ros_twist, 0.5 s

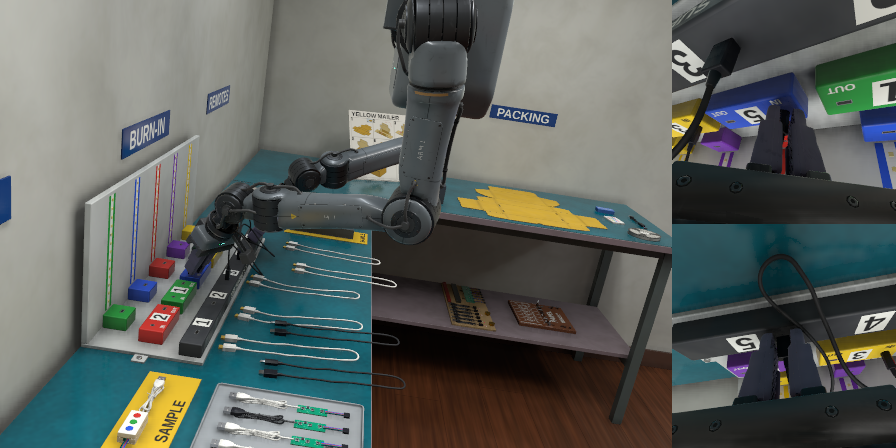R 366 -250 50, 52 0 -86, 0 100 0, 15. L 453 17 50, 42 -30 -85, 57 82 0, 11. Base. Camera 148 1327 605, 1 -95 -30, -99 -5 14

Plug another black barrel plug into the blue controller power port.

right_twist: {linear: {x: 0.011, y: 0.001, z: 0.021}, angular: {x: 0.01, y: -0.03, z: 0.00}}
right_gripper: {position: 0.000}
left_twist: {linear: {x: 0.012, y: -0.004, z: 0.022}, angular: {x: -0.01, y: -0.04, z: 0.00}}
left_gripper: {position: 0.000}
cmd_vel: {linear: {x: 0.000, y: 0.000}, angular: {z: 0.000}}
